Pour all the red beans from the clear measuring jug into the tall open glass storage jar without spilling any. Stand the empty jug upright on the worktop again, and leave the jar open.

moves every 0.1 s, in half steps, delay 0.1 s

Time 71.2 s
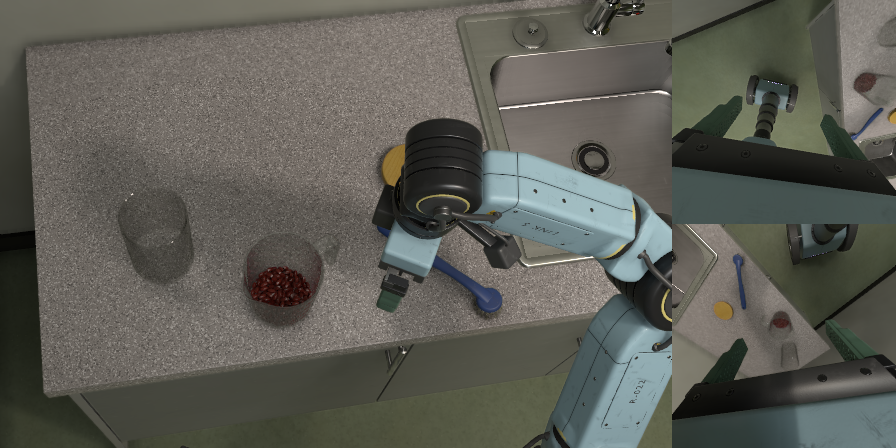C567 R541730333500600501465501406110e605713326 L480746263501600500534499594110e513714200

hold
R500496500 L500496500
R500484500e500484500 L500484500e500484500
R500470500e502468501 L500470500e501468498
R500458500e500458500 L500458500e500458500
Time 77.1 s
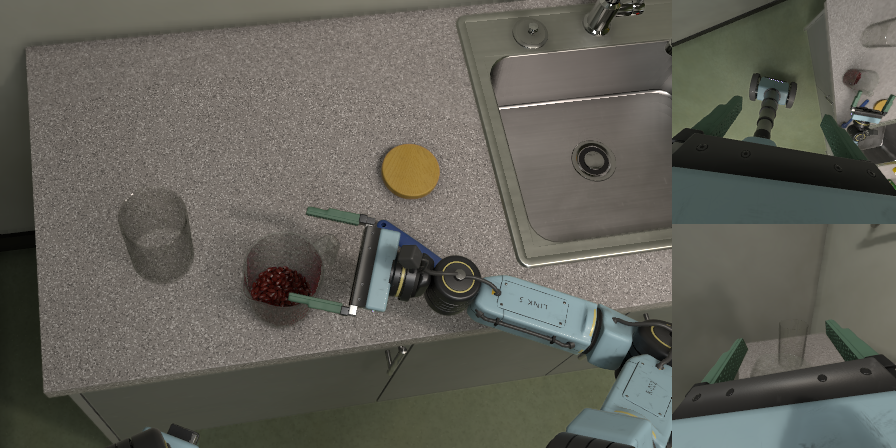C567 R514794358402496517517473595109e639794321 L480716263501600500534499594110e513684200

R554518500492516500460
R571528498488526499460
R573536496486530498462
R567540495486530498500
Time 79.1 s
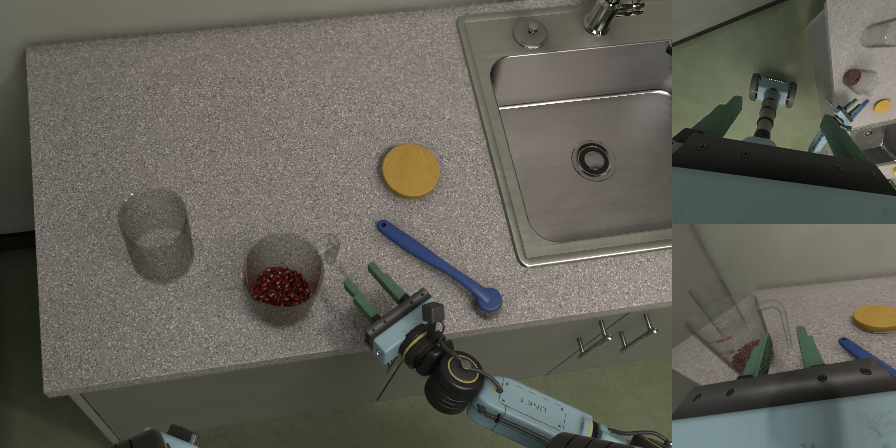C567 R537824363440517578579500561036e638811286 L481716263501600500534499594110e513684200

R476516527500502500500
R470518536
R470514538
R472512534
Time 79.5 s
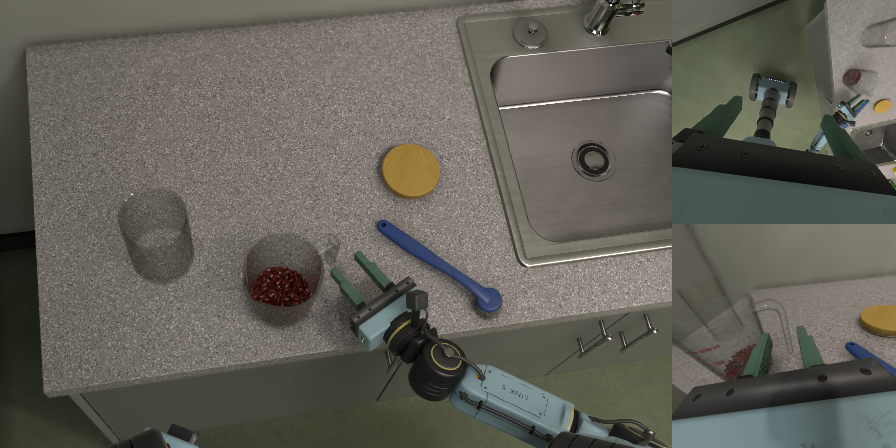C567 R531828370441517579580500560036e631814292 L480716263501600500534499594110e513684200

R475510531
R478508527
R481504524
R485504519
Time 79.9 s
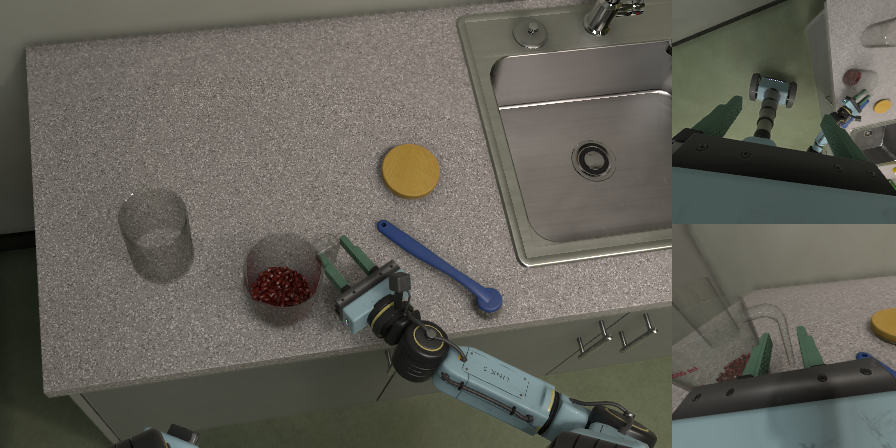C567 R527829376441517579580500560036e626816298 L480716263501600500534499594110e513684200

R490504514
R494502509
R497502505
hold
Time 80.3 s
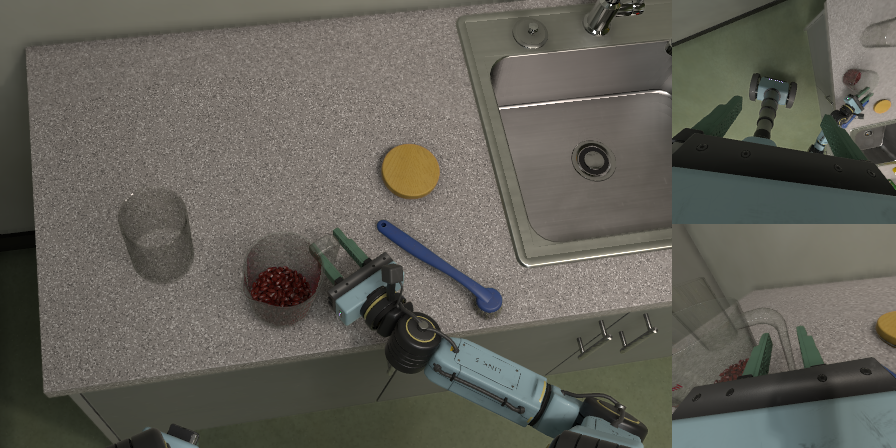C567 R525830378441517579580500560036e624816300 L480716263501600500534499594110e513684200

hold
hold
R501500498500500500465
hold
R500500500
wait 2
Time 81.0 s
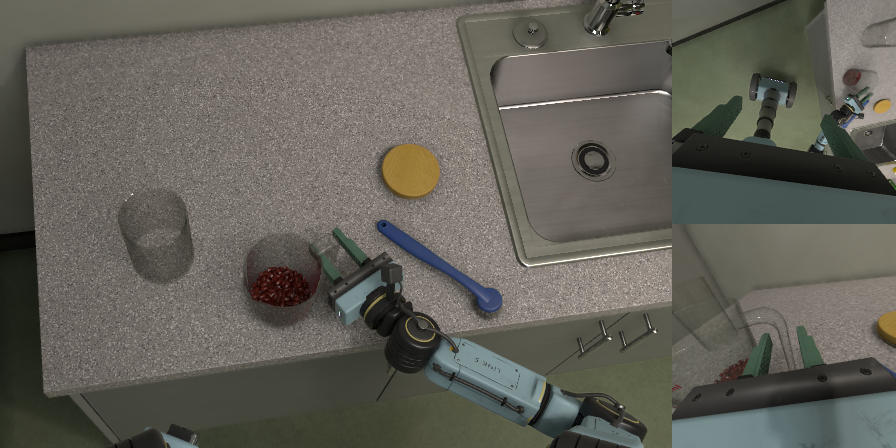C567 R525830378441517579580500560024e624816300 L480716263501600500534499594110e513684200

hold
hold
hold
hold
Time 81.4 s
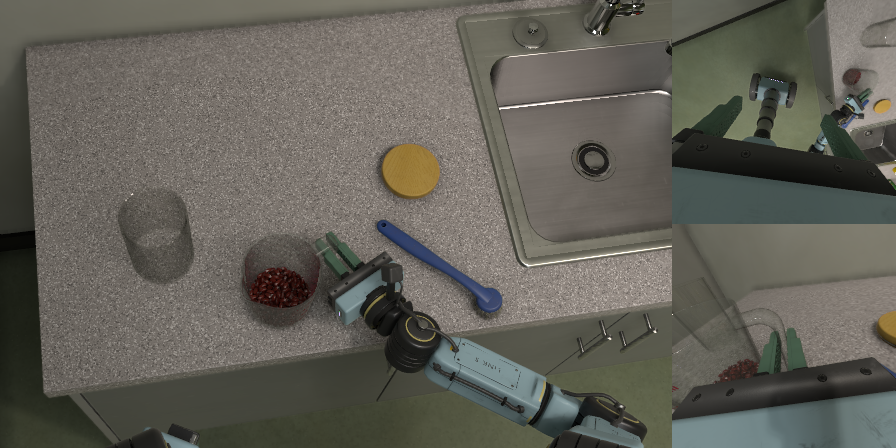C567 R525829378441517579580501560010e624816300 L480716263501600500534499594110e513684200

hold
R500494500
R499482502501498498500
R495460511
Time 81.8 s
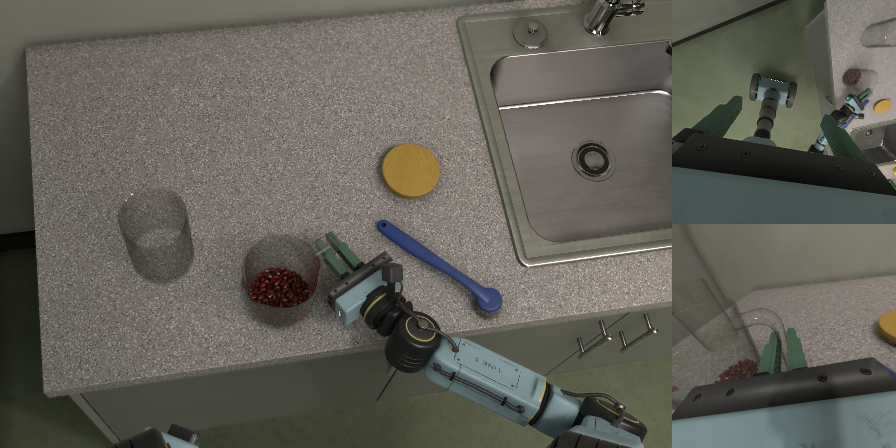C567 R525828378440518578580500561010e625815301 L480716263501600500534499594110e513684200

R488438522500496500500
R477426540502492501500
R469426554502490499500
R462434567503490495500
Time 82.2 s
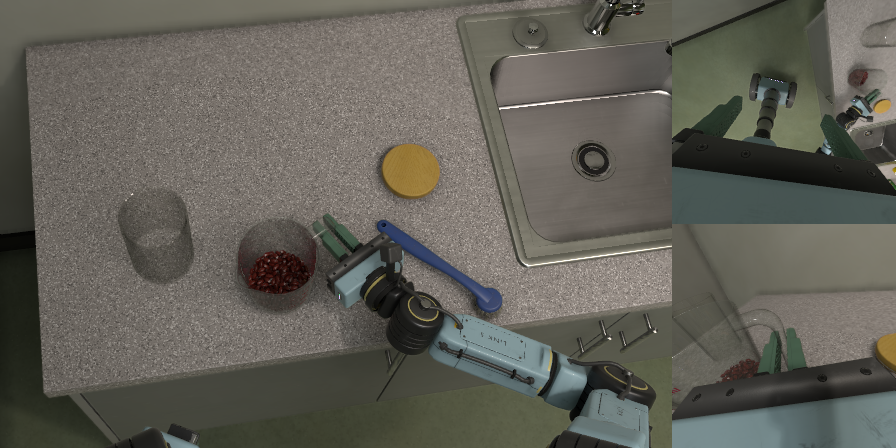C567 R522815385437517576577498564010e626806319 L481716263501600500534499594110e513684200

R457444569506488493500
R454450573508486492500e467440578
R452456572509486490500
R450458574511486490500
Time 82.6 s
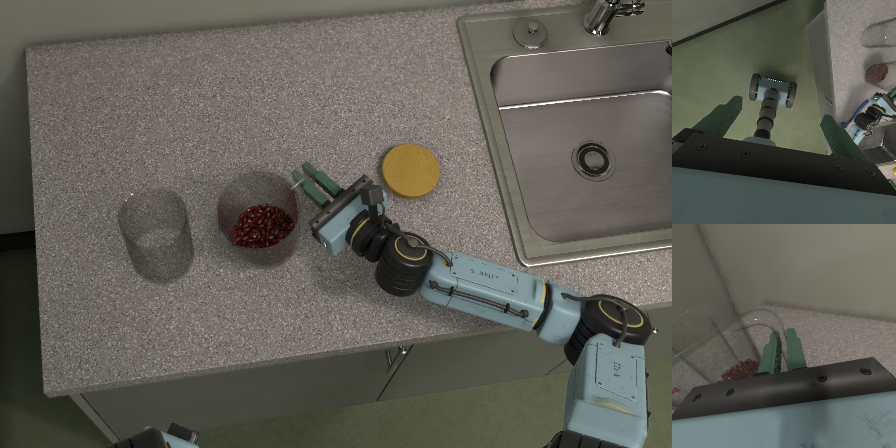C567 R512803400432518571570489570010e619792337 L480716263501600500534499594110e513684200

R446460573514484487500
R444460570518484486500
R444462566521484485500
R446466556523486481500
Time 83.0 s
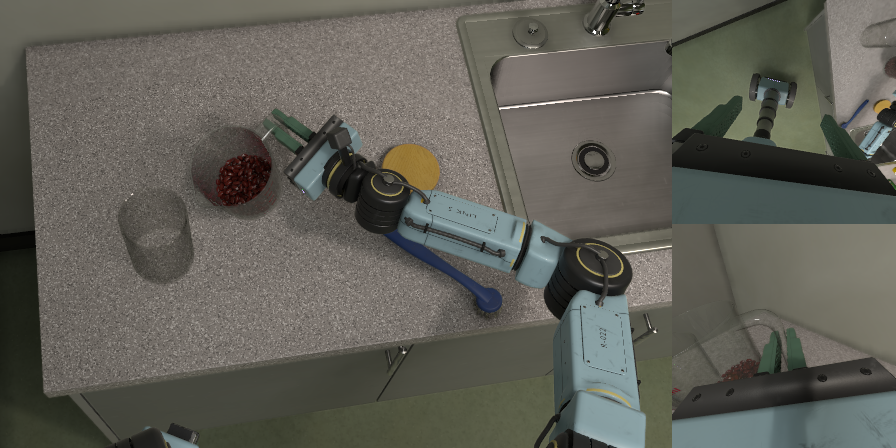C567 R499793418425517565558470575010e606778349 L480716263501600500534499594110e513684200

R451464545525488482500
R456468528525490482500
R459470514527492482500
R465474499527494482500
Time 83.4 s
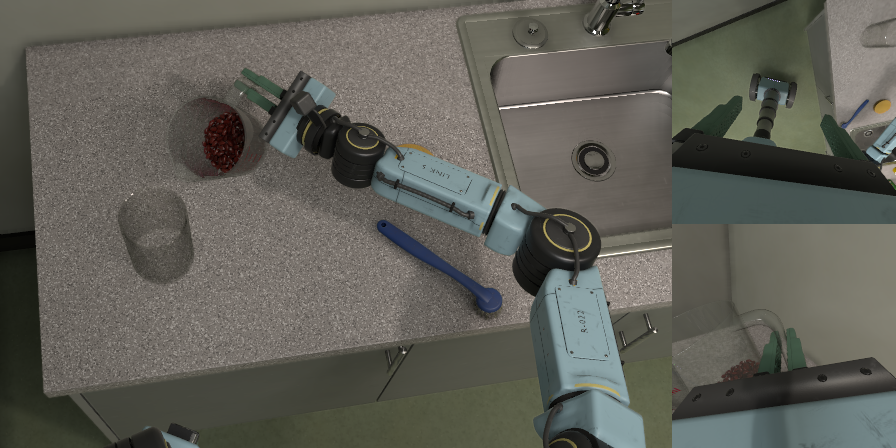C567 R490786426424515563547447570010e595771353 L480716263501600500534500594110e513684200

R473476491525496484500
R482482489518498488500
R490488491512498493500
R496494493
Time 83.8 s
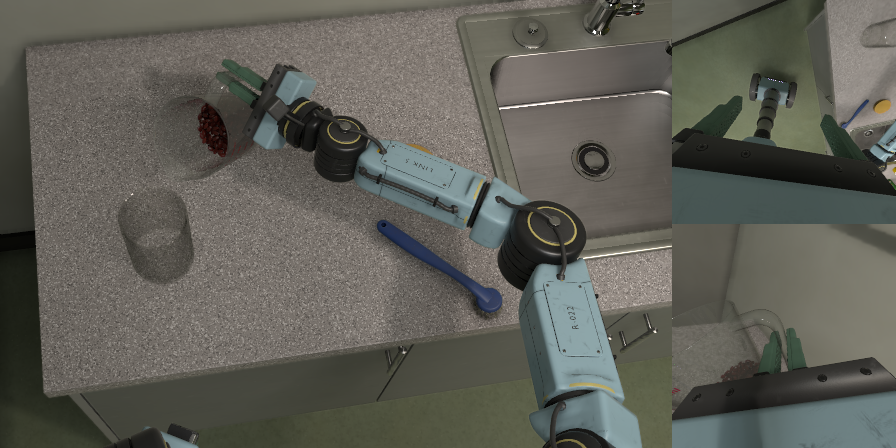C567 R486783425424513564541433562010e592770353 L480716263501600500534500594110e513684200

hold
hold
hold
R500498500500500500500
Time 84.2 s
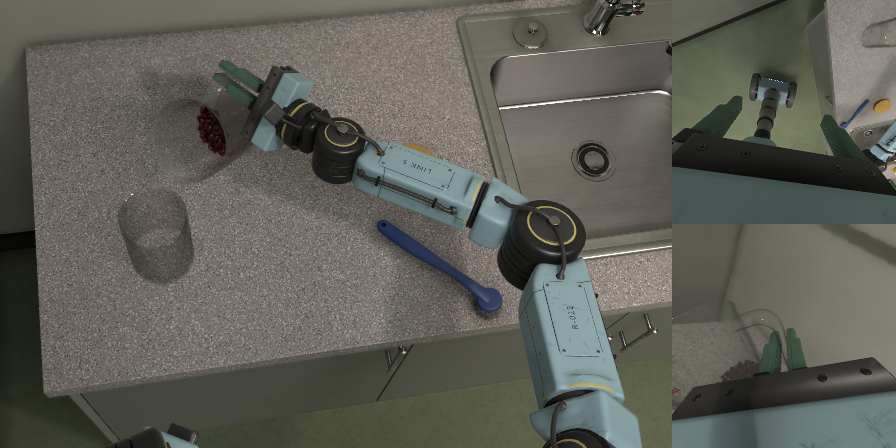C567 R485782424424513563540432561010e592770353 L480716263501600500534500594110e513684200

hold
R499496498
R496492491505500497500
R490484481512500493500
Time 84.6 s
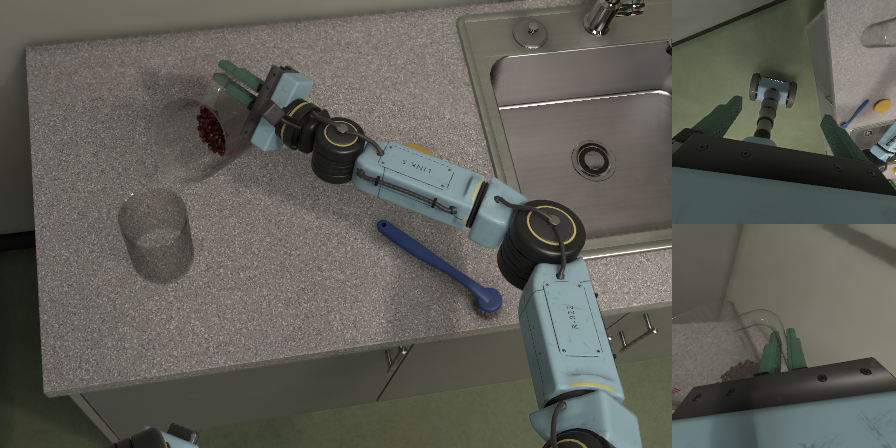C567 R485781423424512564538429559010e592769353 L480716263501600500534500594110e513684200

R481472468520500489500
R476466459524502486500e494502498
R475466454529502485500e490504499
R473468452531502483500e485494502
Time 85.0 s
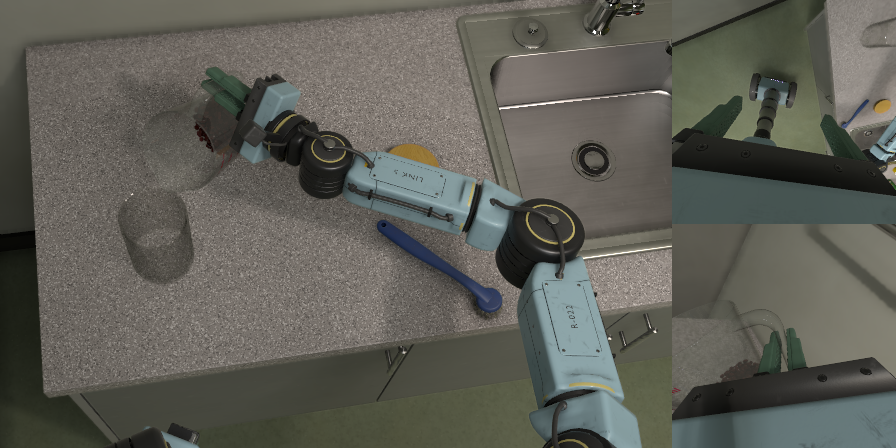C567 R479775414426508567530415543010e591769353 L480716263501600500534499594110e513684200

R473470454531500483500e487488503
R471474453529500483500e485486502
R471480453530500481500e479486503
R471480453530498481500e477486502
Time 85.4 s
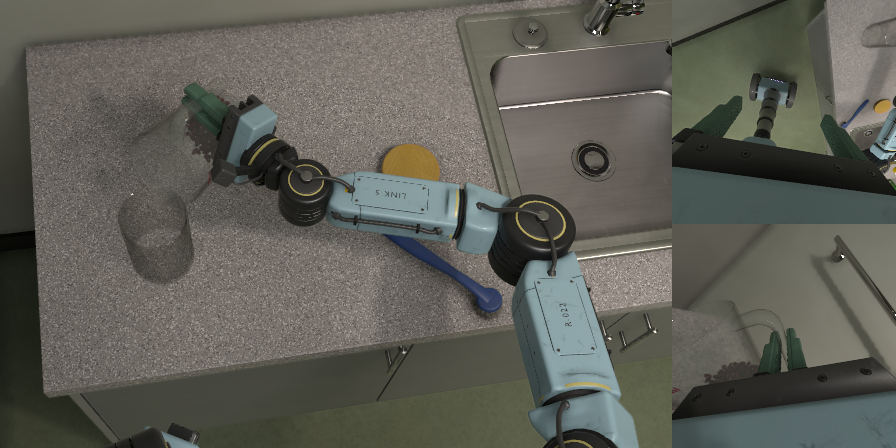C567 R474770405428504569519405524010e587766354 L480716263501600500534500594110e513684200

R472484458529498483500e481486501
R477486463524500486500e481486501
R479490468522500487500e481488501
R482492473520500487500e481486501
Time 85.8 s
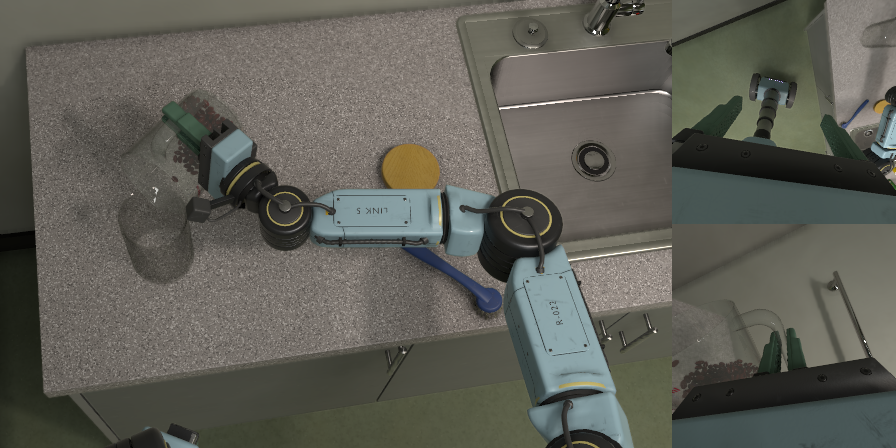C567 R469768397428499569507400506010e582763354 L480716263501600500534499594110e513684200

R484494475518498488500e483482502
R485494478515498489500e485478502
R489496480515500491500e483476502
R490496483512500493500e487480501
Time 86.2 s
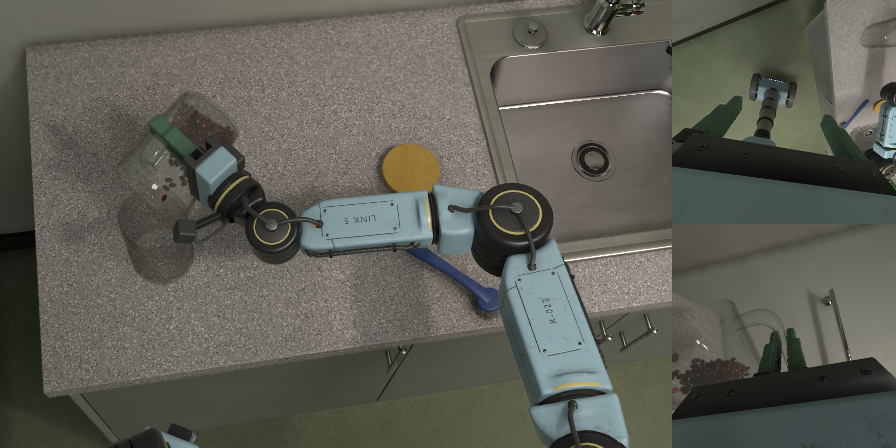C567 R465767392427496568498400493010e579759355 L480716263501600500534500594110e513684200

R491498485510500494500e485482500
R493500488508500494500e492488500
R494498490507500496500e492488500
R496498491507500496500e492490500
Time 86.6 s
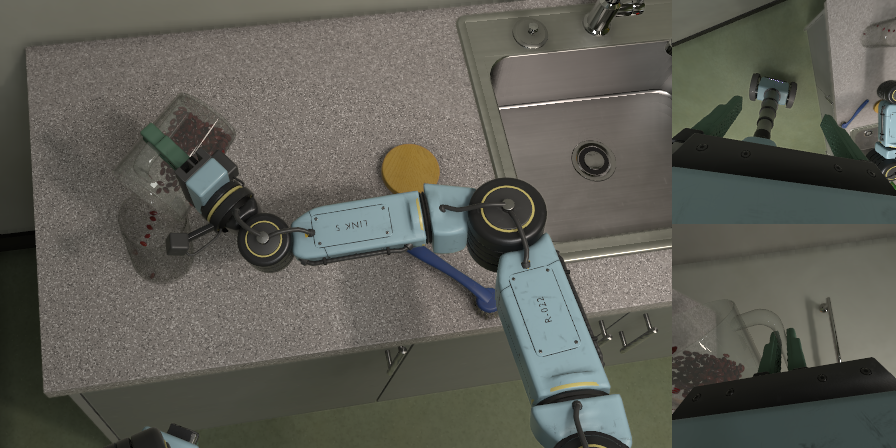C567 R463767389427495568494401487010e577756355 L480716263501600500534499594110e513684200

R494496490507500496500e492488500
R494496490507500496500e492486500
R494496490507500496500e490486499
R494498490507500496500e488484499
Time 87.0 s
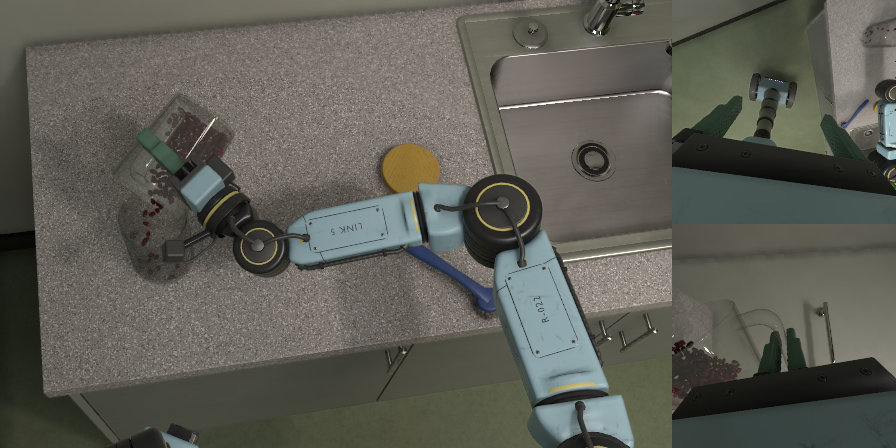C567 R462766387427494568491402482010e575753355 L480716263501600500534500594110e513684200

R494498490507500496500e488486499
R494498490507500496500e492492498
R494498490505500495500e490490497 Le499498498
R494498490505500497500e488484499
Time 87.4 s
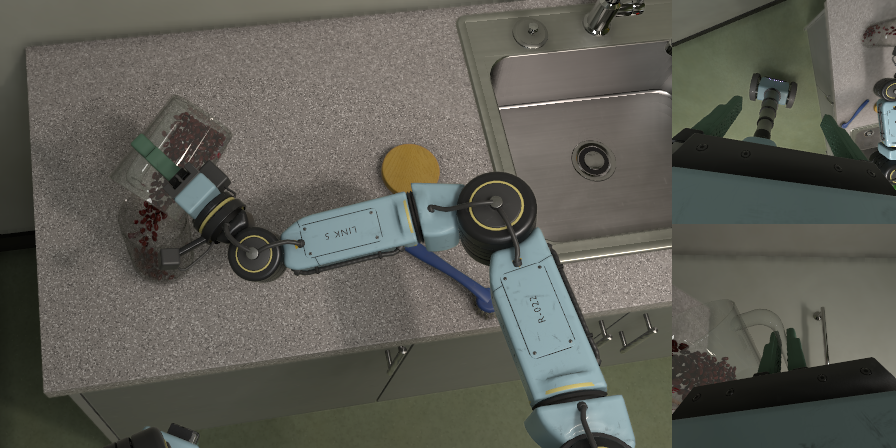C567 R461766386427494568488403478010e572750354 L480715263501600500534499594110e513683200

R494500490507500496500e490488497 Le499504502
R494496492507500496500e492490498
R494498490507500496500e492488498
R495500488507500496500e490490497
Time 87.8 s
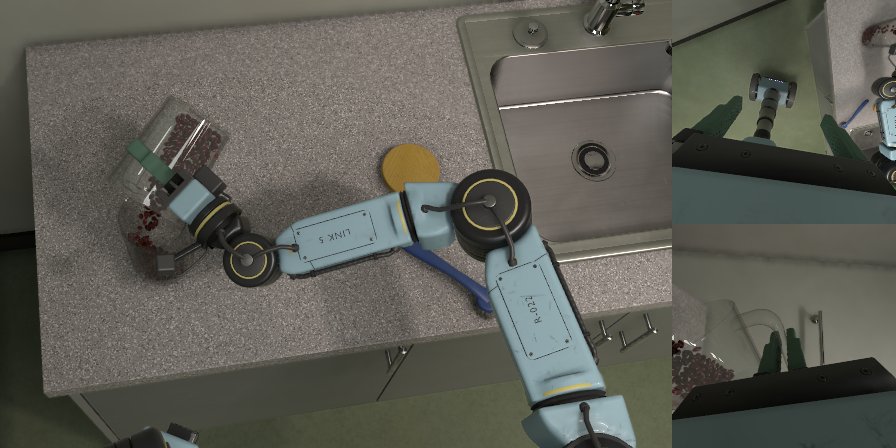C567 R460766383427493568485405474010e570748354 L480716263501600500534499594110e513684200

R494498490507500498500e490486497
R496500493507500496500e488484497 Le501498498
R494500492507500496500
R494500490505500495500e488488497 Le500504500
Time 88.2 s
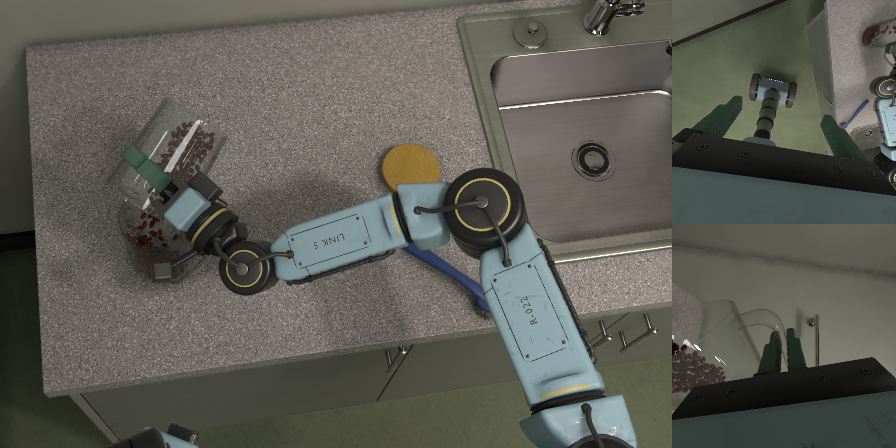C567 R458766382426491567483406469010e568745353 L480716263501600500534499594110e513684200

R494500490505500495500e489482495
R494500490507500496500e489484495
R493500488507500496500e485488494 Le500496500
R493500488507500496500e485486494
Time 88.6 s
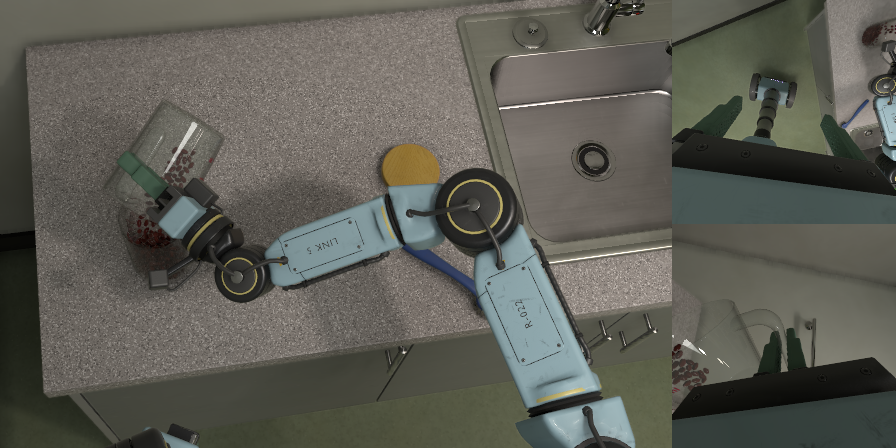C567 R457767379426491567480408465009e565742352 L480716263501600500534500594110e513685201

R493502488508500494500e483488494
R491504487510500494500e482484491
R492500490509500496500e482484491
R494500490507500496500e489492495
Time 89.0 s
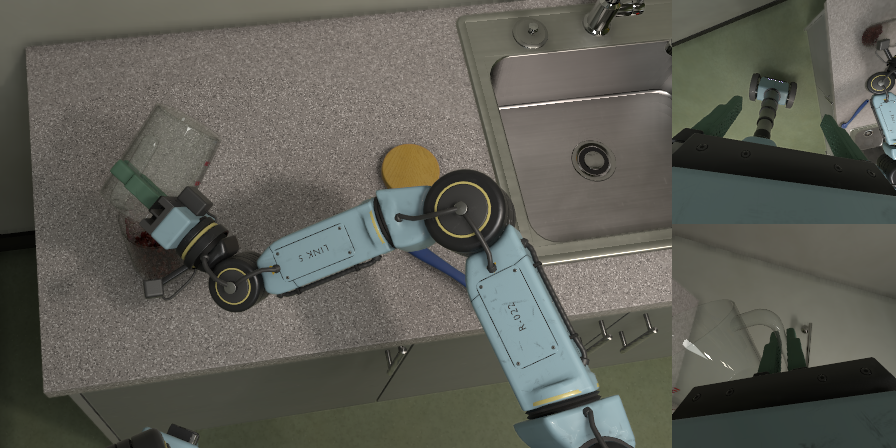C567 R455767377426489566477412459009e561739350 L480716263501600500534500594110e513685200

R498500493e493492496
R499502496502500499500
hold
hold
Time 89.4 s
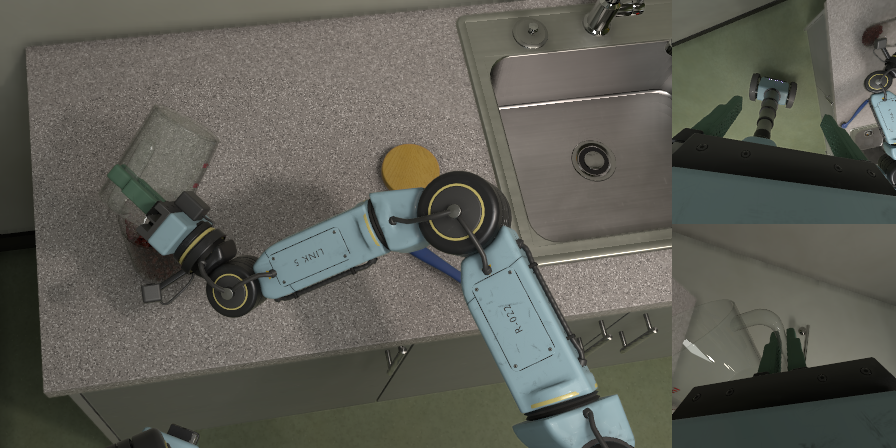C567 R455767376426489566475413458009e560738350 L480716263501600500534499594110e513684200

hold
hold
hold
R504496507496500501500
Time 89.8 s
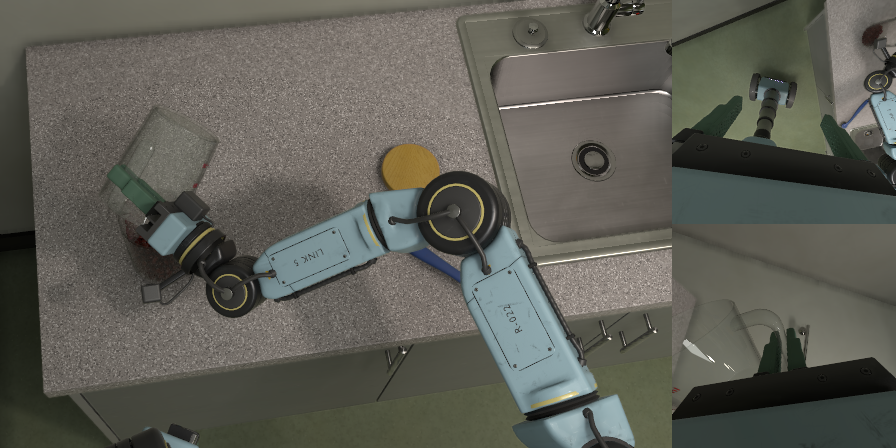C567 R455767376426489566476413458009e560738350 L480716263501600500534499594110e513684200

R511494515490500506500
R518488527482500512500
R525484538475500516500
R530484545472500520500
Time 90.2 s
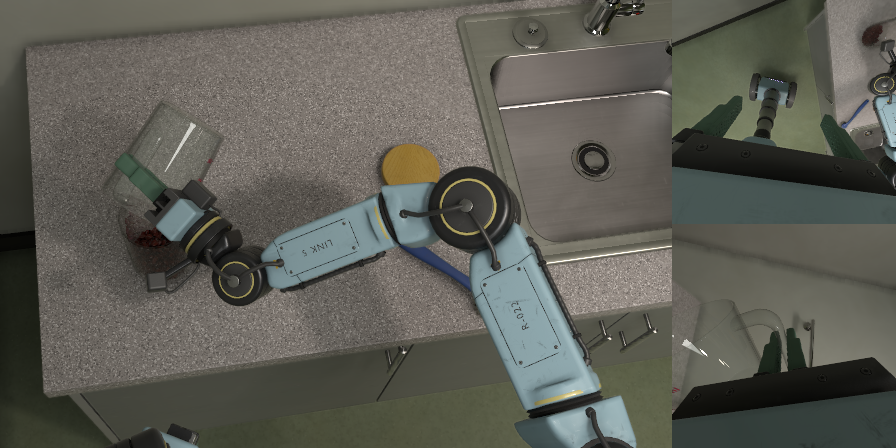C567 R459765382426492567485405473009e566738352 L480716263501600500534499594110e513684200

R533490548470500519500
R532494550470500519500
R531498547470500521500
R529504547468500521500
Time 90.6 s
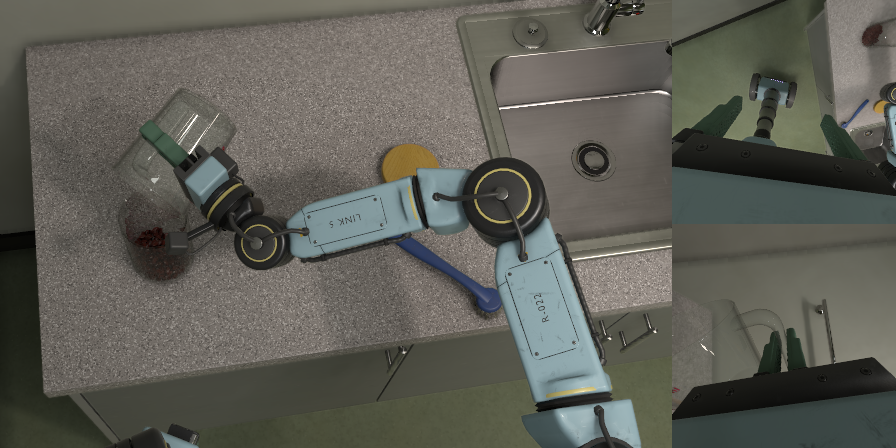C567 R466764393427497568501400496009e575740355 L480716263501600500534499594110e513684200

R529506547468500519500
R530510545470502519500
R530514545470502521500
R529516547468500521500
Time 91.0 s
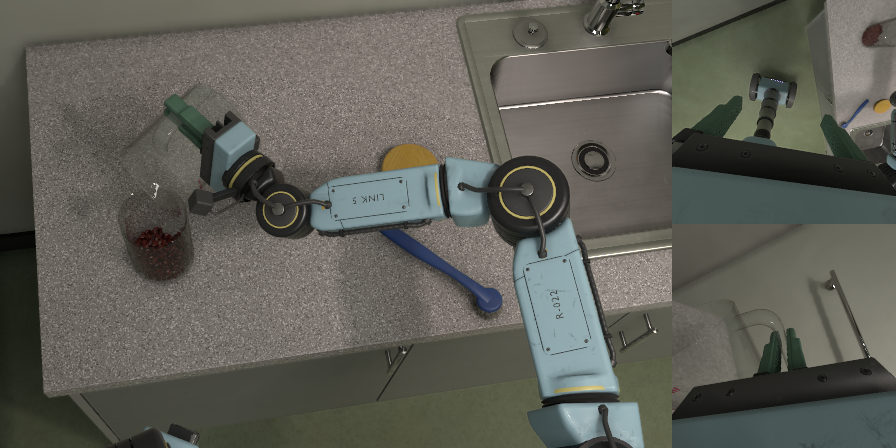C567 R473767403427502569516403520009e582742356 L480716263501600500534499594110e513684200

R531518547468500519500
R533520548470500519500
R532524550470500521500
R532526552468500521500
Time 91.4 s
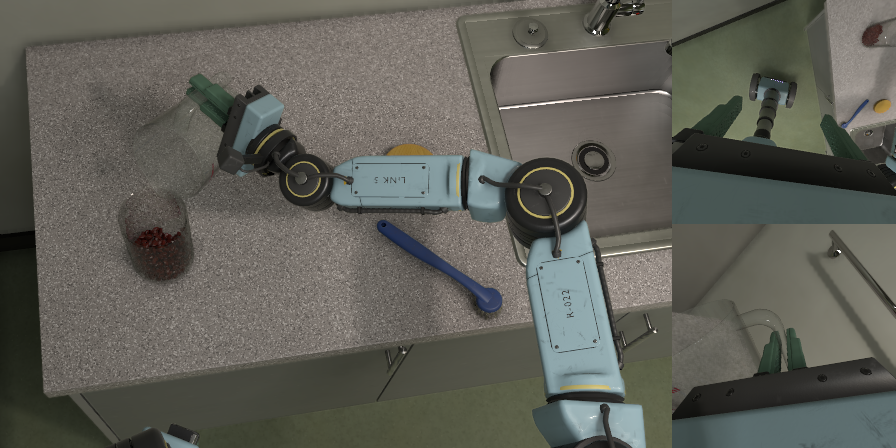C567 R480772414426507567531415543009e588745357 L480716263501600500534499594110e513684200

R532530552468500519500
R534536550468500519500
R535538548468502521500
R528534536468502521500
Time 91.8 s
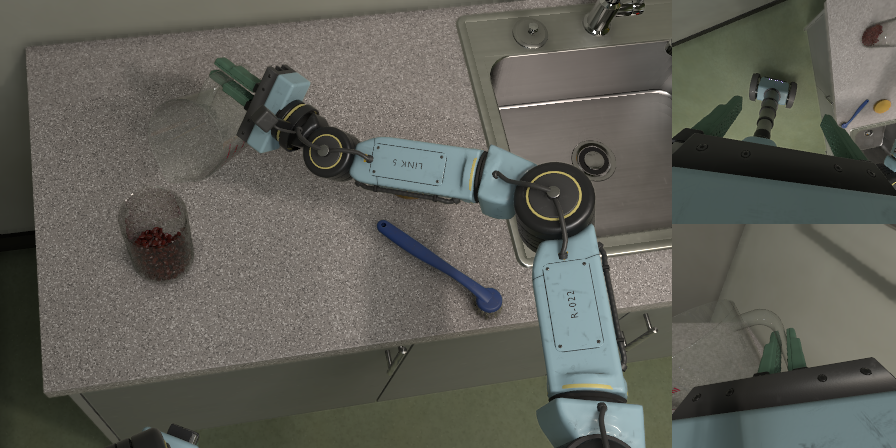C567 R487780425425512565542433561010e591749357 L480716263501600500534499594110e513684200

R524530521468500521500e508508500
R526528503468500521500
R532528490468500521500
R538534475468500521500
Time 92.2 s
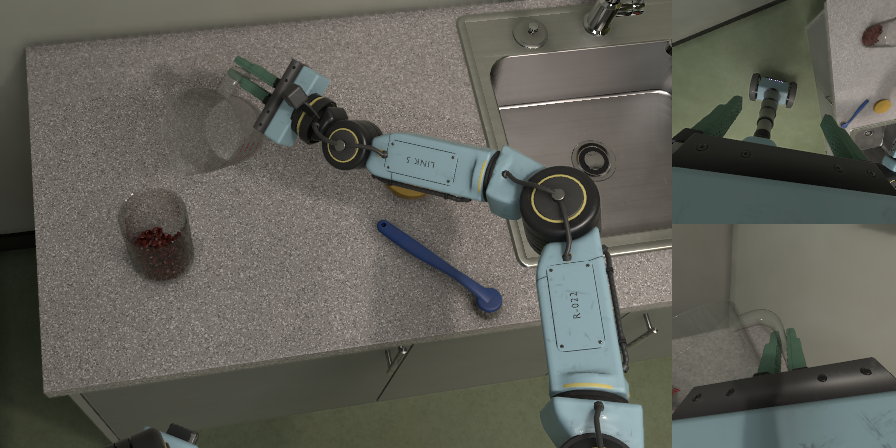C567 R493785426423515562550454573010e595751357 L480716263501600500534499594110e513684200

R542538459468500521500
R547544440470500521500
R550548426472498520500
R550552418475498518500
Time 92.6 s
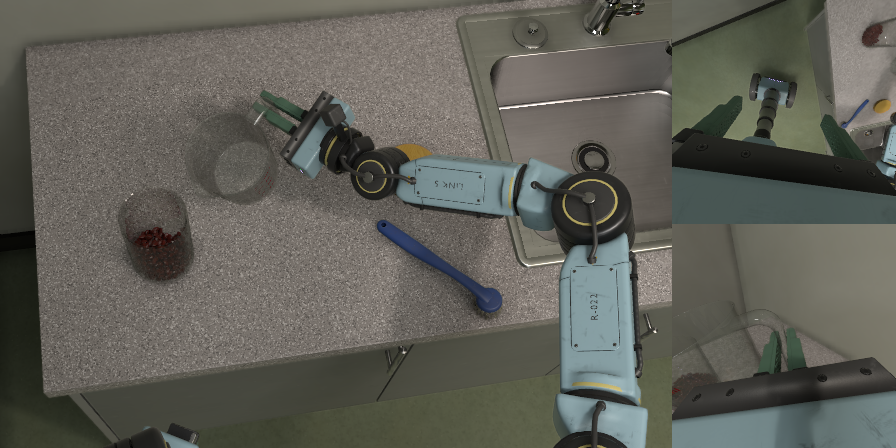C567 R503795413420517558555480581010e607751355 L480716263501600500534499594110e513684200

R546554417478498515500
R544558418483498510500
R542562420485500509500
R537568423488500507500
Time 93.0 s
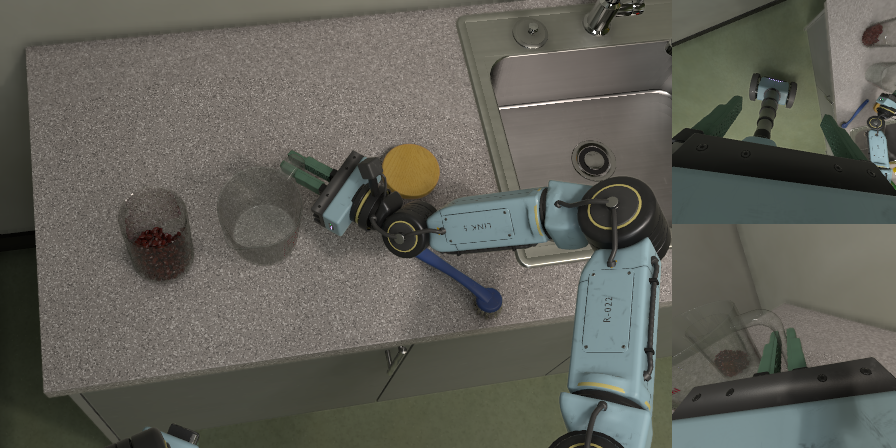C567 R512808395418517555555496583010e613751354 L480716263501600500534499594110e513684200

R532574432490498506500
R524572448493498504500
R515564467
R507552481
